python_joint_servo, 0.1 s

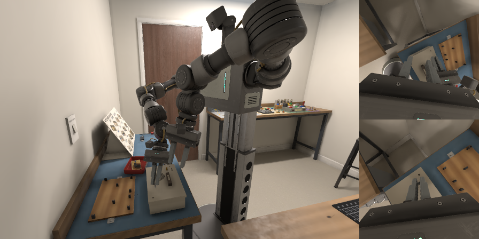R joints 74 -1 -101 81 -43 -32 -69, 551 129 113, 40 42 -82, 73 -68 1, 8. L joints 109 30 -122 120 -61 -11 29, 505 219 232, 25 -2 -97, 53 -83 15, 34. Torso joints 887. Base. Camera 762 638 518, -52 -81 -27, -84 54 0
right.servo_j([1.283, -0.017, -1.770, 1.415, -0.749, -0.558, -1.208])
right.gripper.move(0.008)
left.servo_j([1.900, 0.529, -2.129, 2.096, -1.066, -0.190, 0.511])
left.gripper.move(0.034)
torso.move(0.887)
base.move(0.000, 0.000, 0.000)

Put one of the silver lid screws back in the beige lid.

right.servo_j([1.282, -0.022, -1.772, 1.400, -0.744, -0.552, -1.214])
right.gripper.move(0.000)
